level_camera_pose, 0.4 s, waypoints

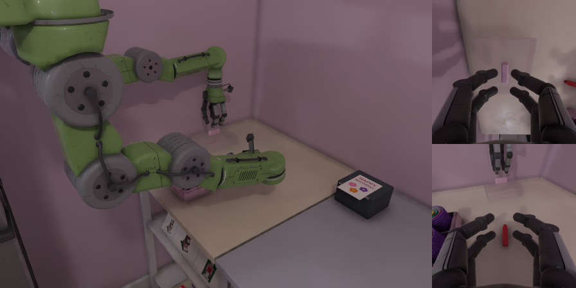R 83 590 993, -28 41 87, 95 -1 31, 31, tips 18 -24 146, 18 24 146, -18 24 147, -18 -24 147. L -5 556 1231, -1 100 0, 57 0 -82, 22, tips 18 19 147, 18 -19 147, -18 -19 147, -18 19 147. Base. Camera 654, 0 47 88, 100 -1 0
R521647498472541587595499531031t500500500i500500500m500500500r500500500 L499639558499600500557500418022t500500500i500500500m500500500r500500500 B500500500

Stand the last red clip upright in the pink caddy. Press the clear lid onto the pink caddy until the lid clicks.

R521651498473541587595500530031 L499641558500600500558500418022r500500499
